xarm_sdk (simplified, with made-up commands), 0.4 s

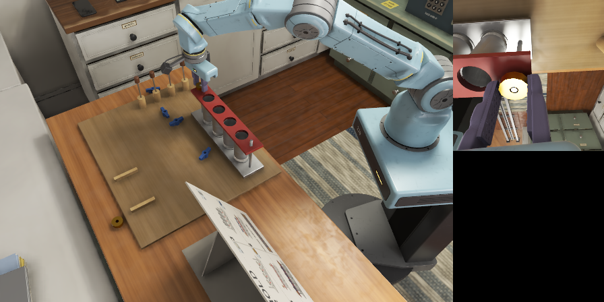R 676 -184 999, 0 0 -100, 60 -80 0, 29. Camera 640 693 1703, -4 -64 -76, -100 7 -2
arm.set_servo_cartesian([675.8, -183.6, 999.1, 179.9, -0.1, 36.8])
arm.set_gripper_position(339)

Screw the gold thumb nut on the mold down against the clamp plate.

arm.set_servo_cartesian([662.9, -187.0, 999.0, 180.0, -0.2, -14.7])
arm.set_gripper_position(235)
